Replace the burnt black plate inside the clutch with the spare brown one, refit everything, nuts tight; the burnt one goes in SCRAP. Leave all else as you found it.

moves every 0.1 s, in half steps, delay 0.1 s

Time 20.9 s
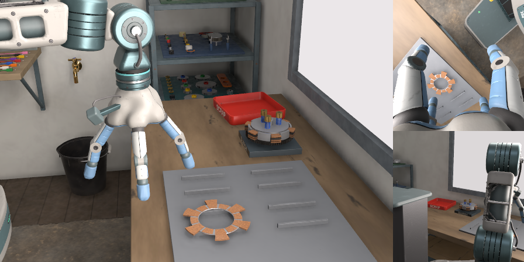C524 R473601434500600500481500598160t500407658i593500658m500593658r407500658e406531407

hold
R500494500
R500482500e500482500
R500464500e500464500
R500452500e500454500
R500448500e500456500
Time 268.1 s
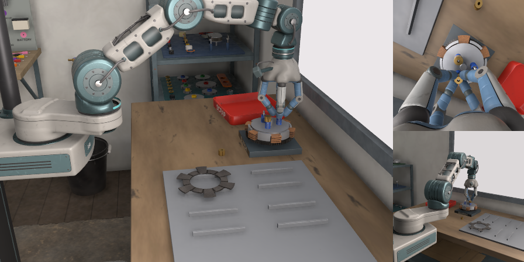C524 R558619549500600500524500597013t500484657i516500656m500516657r484500657e490542527

R500500500500618500500
R500500500500620500500
R500498500500620500500
R500500500500620500500
R500500500500618500500
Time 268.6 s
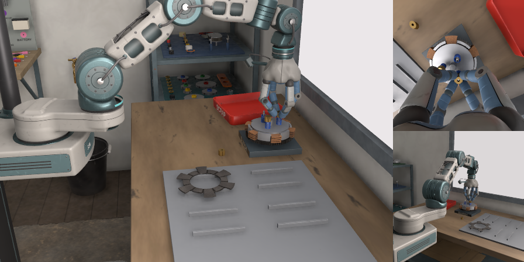C524 R558619548500600500597500522013t500484657i516500656m500516657r484500657e489540530

R500500500502618500500
R500500500502620500500
R500498500500620500500
R500500500500620500500e501502504
R500500500500618500500
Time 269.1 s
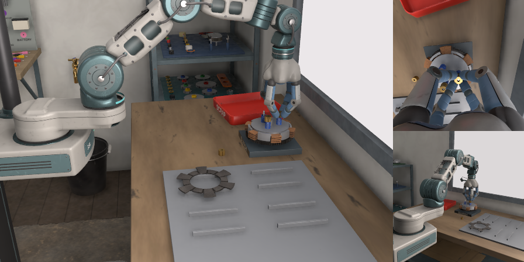C524 R558619548500600500564500423013t500484657i516500656m500516657r484500657e489539533

R500500500500618500500
R500500500500620500500
R500500500500620500500
R500500500500620500500
R500500500500618500500
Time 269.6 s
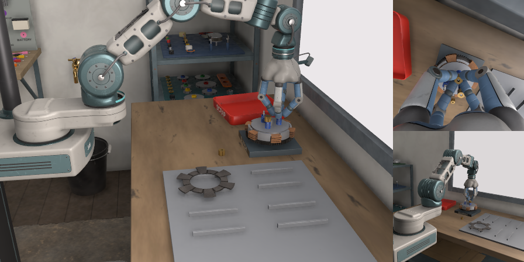C524 R558619548500600500461500408013t500484657i516500656m500516657r484500657e489539535

R500500500500610500500
R500500500500570500500
R500500500500528500500
Rt500508496i487500494m499485492r515500492
Rt500506497i490500495m499487493r512500494
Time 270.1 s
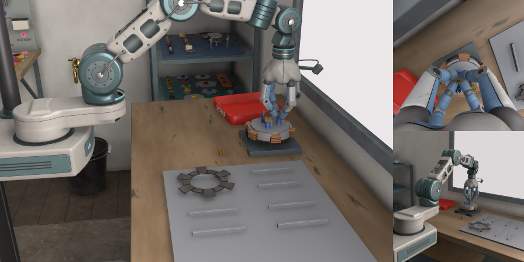C524 R558619549500600501408500460013t500484657i516500656m500516657r484500657e488539537

Rt500505498i492500497m500490495r509500496
R500498500500496500500t500502500i497500499m500497499r503500499
R500498500500484500500t500499500i501500500m500501500r499500500
R500498500500444500500t500497500i503500500m500503500r497500500
R500496500500404498500t500496499i504500499m500504499r496500499
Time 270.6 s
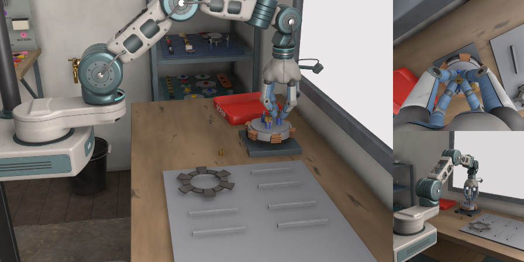C524 R558619549500600500413500451016t500482657i518500657m500518658r482500657e488539537

R500496500500384498500
R500496500500380500500i501500500m500503500
R502496500500380500500i501500500r498500500
R500498500500380500500t500499501i501500501r498500501
R500500498500378500500i502500501m500501500
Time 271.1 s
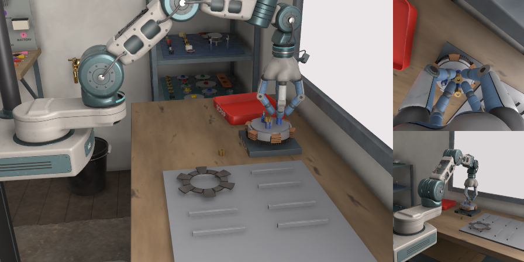C524 R558618549500600500500500400024t500479656i521500657m500522657r479500657e489538534

R500500498500378500500t500499501m500501500
R500500500500380500500
R500500500500380500500
R500500500500380500500
R500500498500380500500e504508483
